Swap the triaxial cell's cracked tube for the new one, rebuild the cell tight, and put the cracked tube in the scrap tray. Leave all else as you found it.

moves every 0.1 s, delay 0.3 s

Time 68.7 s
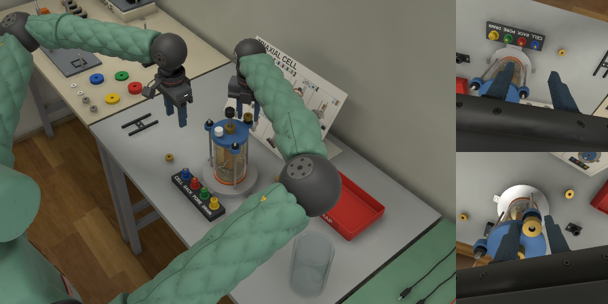C545 R517731517500600499597500475037e537664392 L466715497500600500439500579052e353677548

R500498498500551500500e487488510
R499498499500551500500
R499498499500551500500
R500499498500548500500
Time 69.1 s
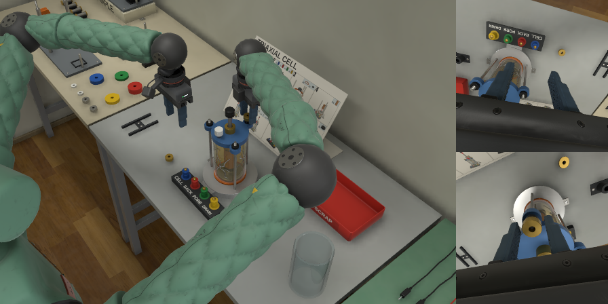C545 R517731517500600500542500409037e534657392 L467715497500600500439500579052e353677548

R501498498500531500500
hold
hold
hold
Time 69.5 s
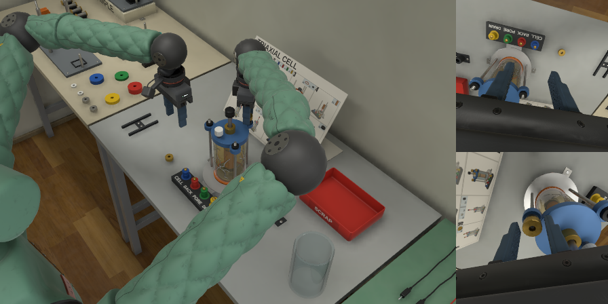C545 R517731517500600500469500405037e529650393 L466715497500600500439500579052e353677548

R499499498500498500463
R499498498500496500500
R499498498500489500500
R500498499500480500500
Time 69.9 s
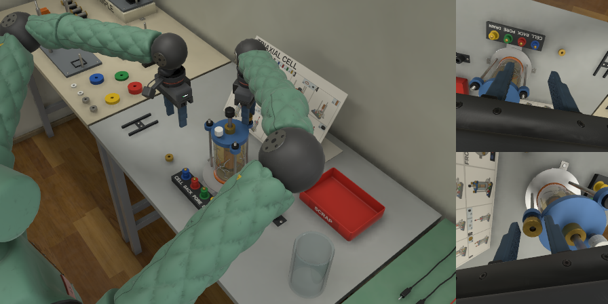C545 R517731517500600500460500408037e528649393 L467715497500600500439500579052e353677548

R500498499500466500500
R500498499500455500500
R500498499500449500500e509523507
R500498499500448500500
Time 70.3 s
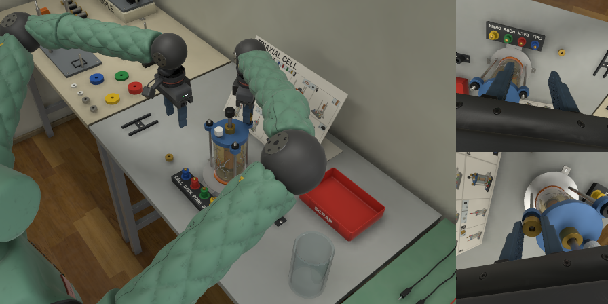C545 R517731517500600500472500404027e530651393 L466715497500600500439500579052e353677548

R500498499500447500500
R500498499500448500500
R500498499500447500500e507522507
R500498499500447501500
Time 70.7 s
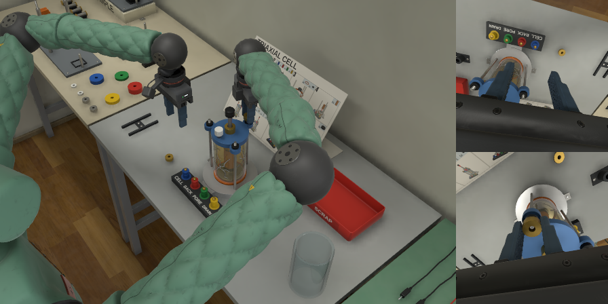C545 R517731517500600500546499411026e534657392 L466715497500600500439500579052e353677548

R500498499500448501500
R500498499500448500500
R500498499500447500500e504519507
R500498499500448501500
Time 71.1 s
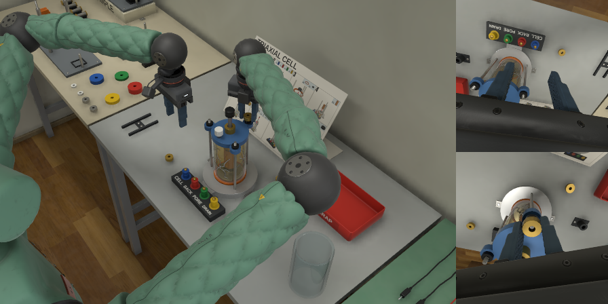C545 R517731517500600500595500469026e538665392 L466715497500600500439500579052e353677548

R500498499500448501500
R500498499500448500500
R500498499500447501500e502518507
R500498499500448501500
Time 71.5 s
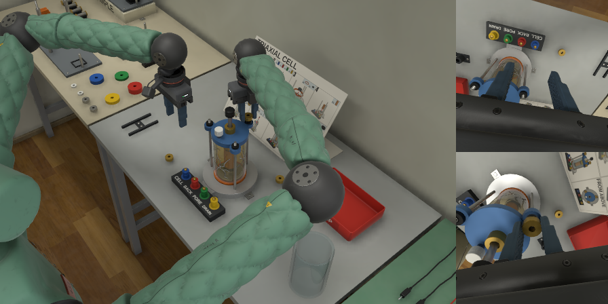C545 R517731517500600500589500545026e541671392 L466715497500600500439500579052e353677548

R500498499500448500500
R500498499500447500500
R500498499500449501500e500514508
R500498499500448500500
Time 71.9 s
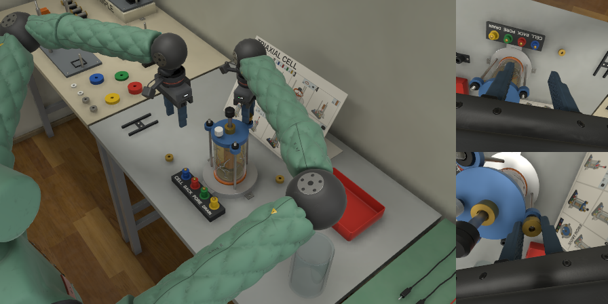C545 R517731517500600500532500595026e542676393 L466715497500600500439500579052e353677548

R500498499500448500500
R500498499500448500500
R500498499500448500500
R500498499500451500500e498512509
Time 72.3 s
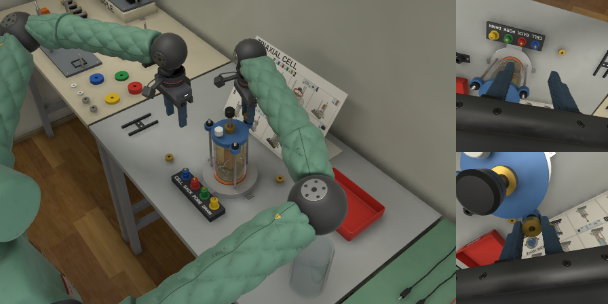C545 R517731517500600500465500593026e544681393 L467715497500600500439500579052e353677548

R500498499500468500500
hold
hold
R500498499500500500500
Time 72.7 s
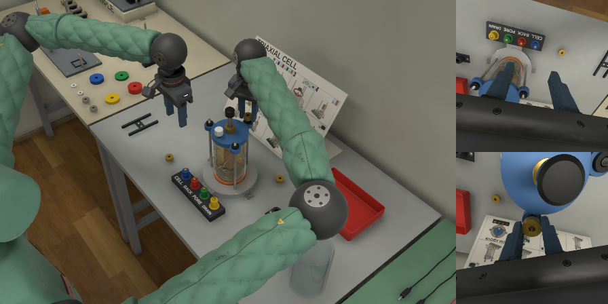C545 R517731517500600500406500534026e545685394 L466715497500600500439500579052e353677548

hold
R500498499500501500511
R500498499500502500500
R500498499500504500500
R500498498500511500500
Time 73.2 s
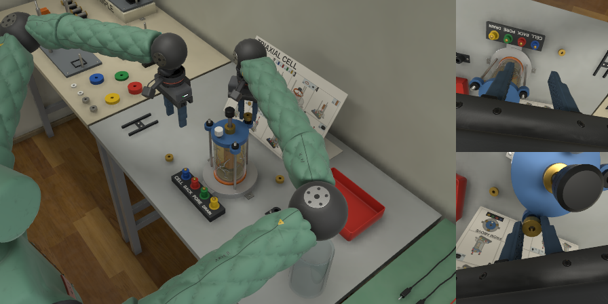C545 R517731517500600500403500524026e545686394 L466715497500600500439500579052e353677548

R500498498500520500500
R500498498500534500500
R499498498500545500500e495495506
R499498498500551500500
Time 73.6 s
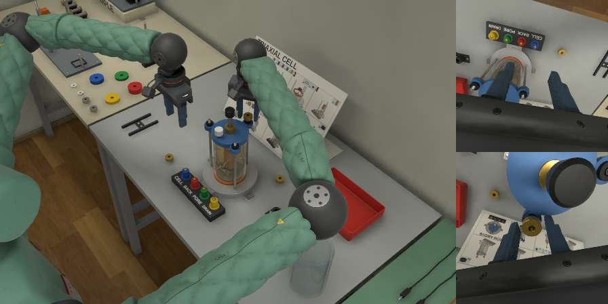C545 R517731517500600500407500535037e545685394 L466715497500600500439500579052e353677548

R500499499500551500500
R500499499500551500500
R500498498500551500500e495494505
R500498498500551499500
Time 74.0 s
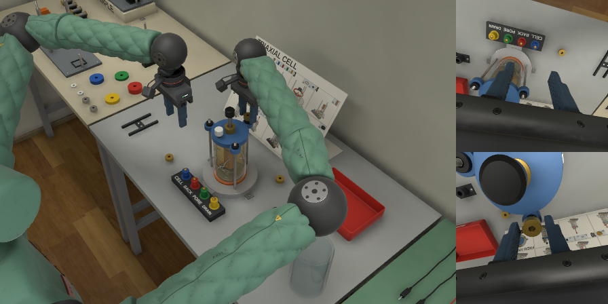C545 R517731517500600500449500586037e544682393 L466715497500600500439500579052e353677548

R500498498501552499500
R500498499501551500500
R500498498500551500500e494493505
R500499498500551500500
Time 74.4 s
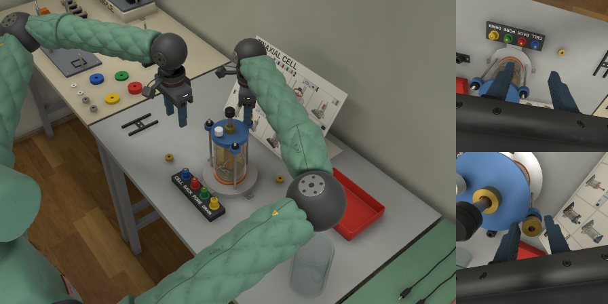C545 R517731517500600499523501597037e543677393 L467715497500600500439500579052e353677548

R499498499501552500500
R499499499500551500500
R500498498500550500500e492491507
R500498498500552500500
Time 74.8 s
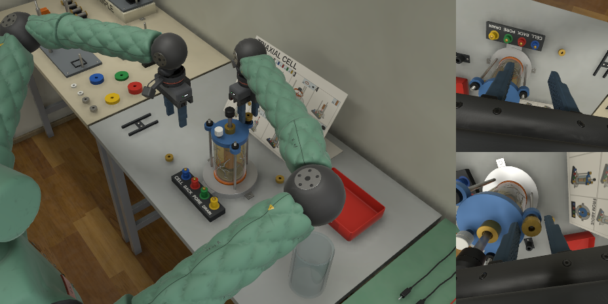C545 R517731517500600500584500554037e541672392 L466715497500600500439500579052e353677548

R500498498500552499500
R500498499500550499500
R500498499501551500500e490489507
R500498498501551500500
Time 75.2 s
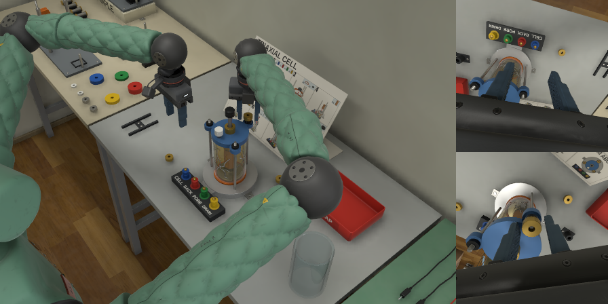C545 R517731517500600499598500481037e539667392 L466715497500600500439500579052e353677548

R500497498500552500500
R500498498500551500500
R500499499500552500500
R499498499500551500500
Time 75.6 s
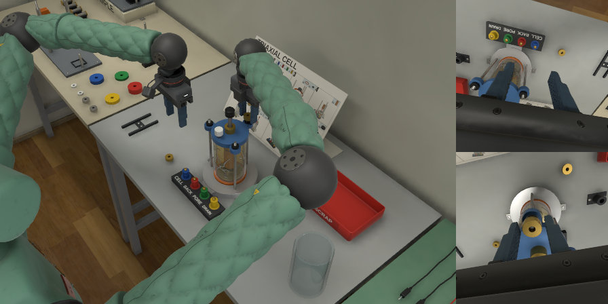C545 R517731517500600500557500418037e535659392 L466715497500600500439500579052e353677548

R499498498500548500500e486488509
R500498498500530500500
hold
hold
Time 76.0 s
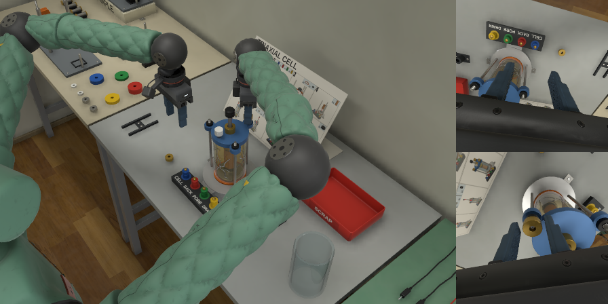C545 R517731517500600500485500401037e531653393 L467715497500600500439500579052e353677548

R500499499500500500500
hold
hold
hold
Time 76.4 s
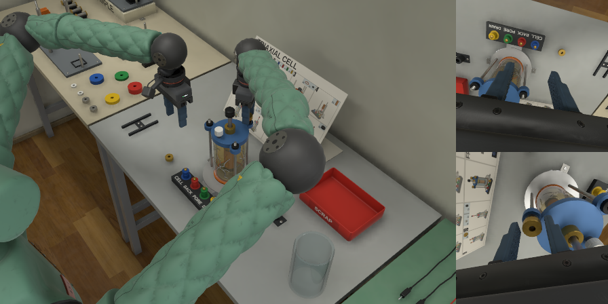C545 R517731517500600500467499405037e529650393 L467715497500600500439500579052e353677548

hold
R500498498500498500462
R500498498500496500500
R500498498501490500500
R500498499501480500500
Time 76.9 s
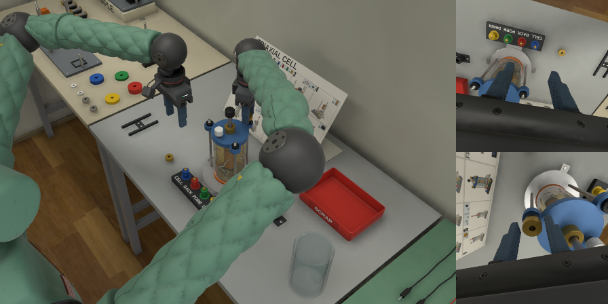C545 R517731517500600499467499406037e528650393 L466715497500600500439500579052e353677548

R500498499500466500500
R500498499500455500500
R500498499501449500500
R500498499500448500500
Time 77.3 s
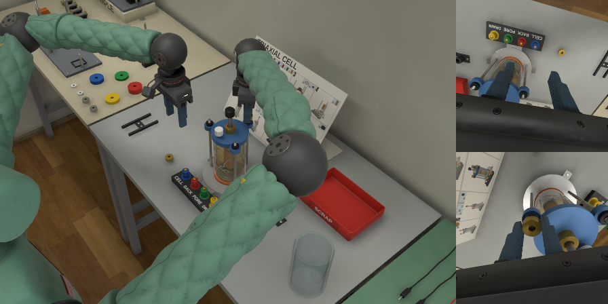C545 R517731517500600499489499401027e530651393 L466715497500600500439500579052e353677548

R500498499500448500500
R500498499501448501500e507521507
R500498499500447501500
R500498499500448500500
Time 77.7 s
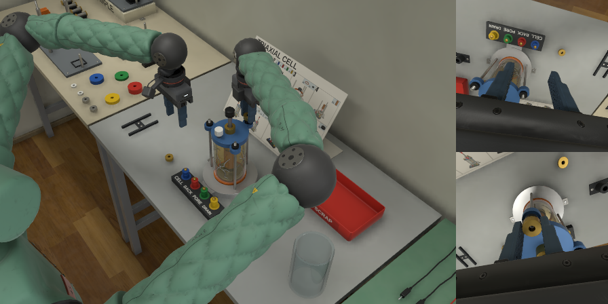C545 R517731517500600499559499419027e535659392 L467715497500600500439500579052e353677548

R500498499501449500500
R500498499501449501500
R500498499500448501500
R500498499500447500500e503519508
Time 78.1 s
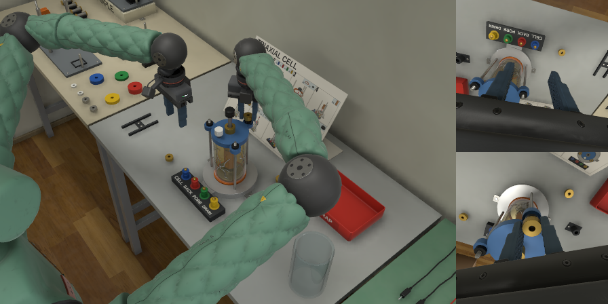C545 R517731517501600499599499483027e538665392 L466715497500600500439500579052e353677548

R500498499500447501500
R500498499500448501500
R500498499500449501500e502517507
R500498499500450501500
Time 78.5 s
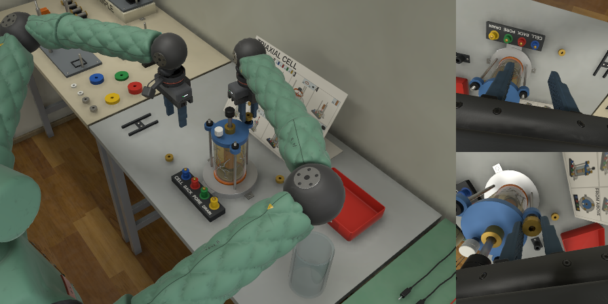C545 R517731517501600499582500557027e541672392 L467715497500600500439500579052e353677548

R500498499500448501500
R500498499500447501500
R500498499500449500500e500514507
R500498499500449500500
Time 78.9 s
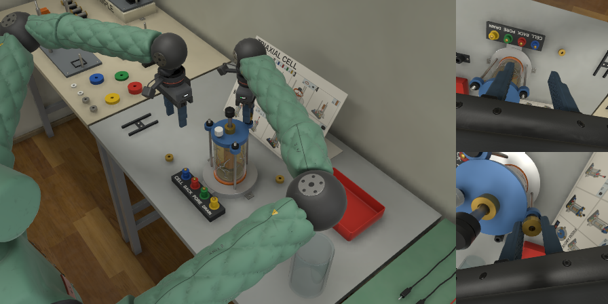C545 R517731517501600500519500598027e543676393 L466715497500600500439500579052e353677548

R500498499500449500500
R500498499500449500500
R500498499500449500500e499512507
R500498498500452500500
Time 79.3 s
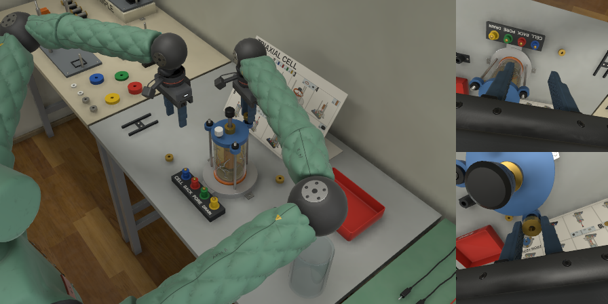C545 R517731517500600500445500584027e544681393 L466715497500600500439500579052e353677548

R500498498500469500500
hold
hold
hold
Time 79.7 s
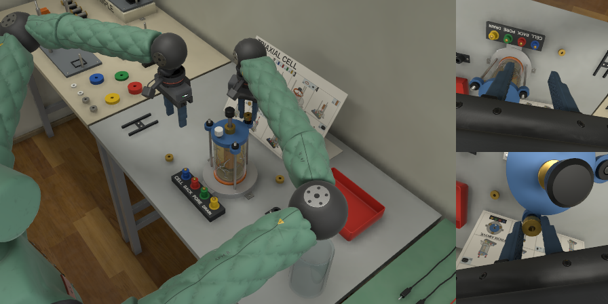C545 R517731517500600500406500533027e545685394 L466715497500600500439500579052e353677548

R500498499500501500510
R500498499500504500500
R500498499500511500500
R500499498500520500500
R499499498500533500500
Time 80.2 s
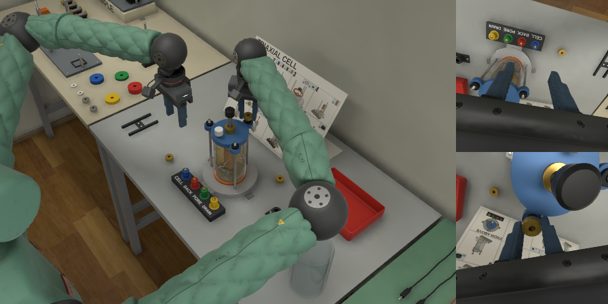C545 R517731517500600500403500526028e545686394 L466715497500600500439500579052e353677548

R499498498500545500500e495496506
R499497499500551500500
R500498498500552500500
R500499498500551500500
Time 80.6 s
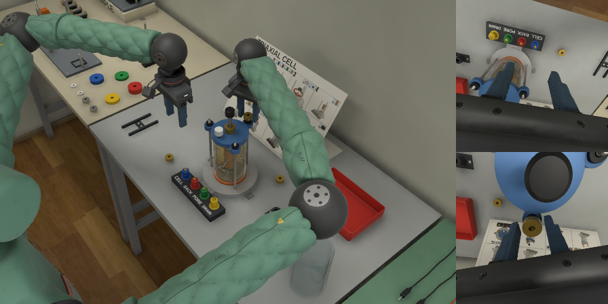C545 R517731517500600500415500552037e545685394 L467715497500600500439500579052e353677548

R500498498500551500500e495493505
R500498499501552500500
R500498499501551500500
R500499498500550500500
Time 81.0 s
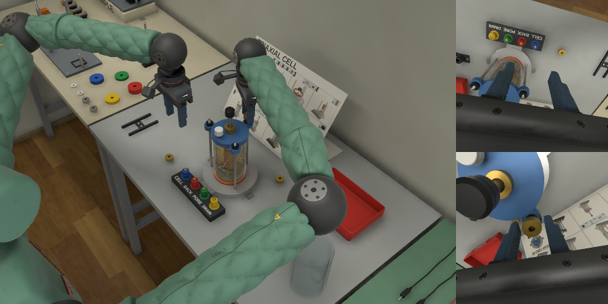C545 R517731517500600499484501599037e544681393 L466715497500600500439500579052e353677548

R500498498500552500500e493492506
R500498498500552500500
R500498499500552500500
R499498499500550500500
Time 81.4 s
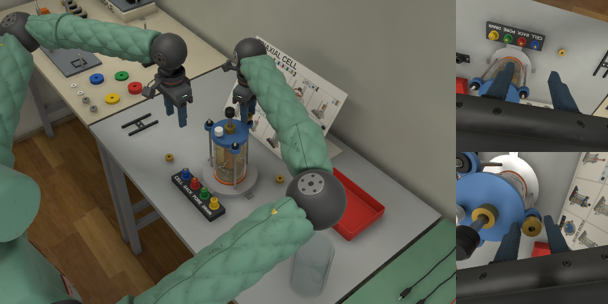C545 R517731517500600500557500582037e542676393 L466715497500600500439500579052e353677548

R499498498500551499500e492491507
R500498498500550499500
R500498498501552500500
R500498499501552500500e492491506
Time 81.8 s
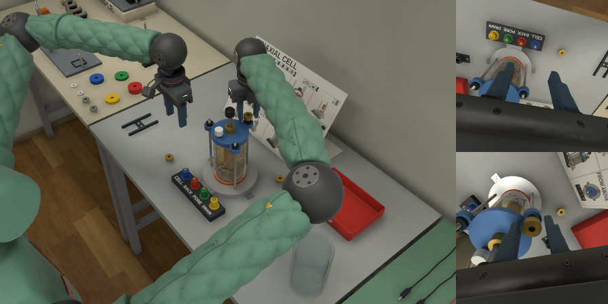C545 R517731517500600499598500520037e540671392 L466715497500600500439500579052e353677548

R500499498500552500500
R499498499500552500500
R500498499500552500500
R500498498500551500500e488489508
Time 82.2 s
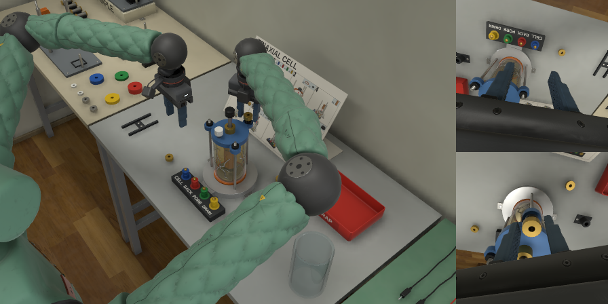C545 R517731517500600500584500446037e538664392 L467715497500600500439500579052e353677548

R500498498500551499500
R500498498500551499500
R500498498500547500500
R500498499500530500500
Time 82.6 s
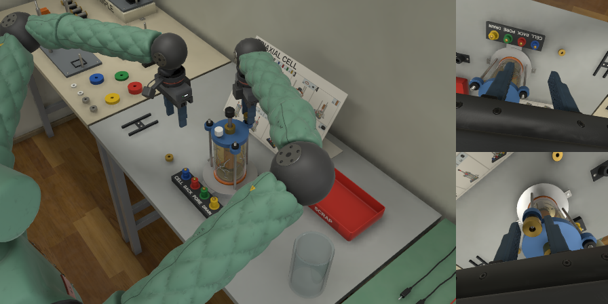C545 R517731517500600500532500405037e534657392 L467715497500600500439500579052e353677548

hold
hold
hold
R500498498501499500463
